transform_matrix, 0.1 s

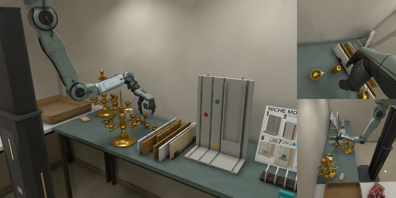R 578 -236 950, -8 -3 -100, 41 -91 0, 33, tips 19 20 148, 20 92 150, 8 52 90, -13 49 80. Base. Camera -580 -1142 1484, 76 58 -29, 60 -80 -3
matrix: 0.906 0.415 -0.082 0.578 0.413 -0.910 -0.033 -0.236 -0.088 -0.004 -0.996 0.950; gripper: 0.033; thumb: 0.019 0.020 0.148; index: 0.020 0.092 0.150; middle: 0.008 0.052 0.090; ring: -0.013 0.049 0.080
base: 0.000 0.000 0.000

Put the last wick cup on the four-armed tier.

matrix: 0.870 0.493 -0.027 0.608 0.492 -0.870 -0.013 -0.208 -0.030 -0.002 -1.000 0.907; index: 0.019 0.092 0.149; middle: 0.008 0.052 0.089; ring: -0.013 0.049 0.079
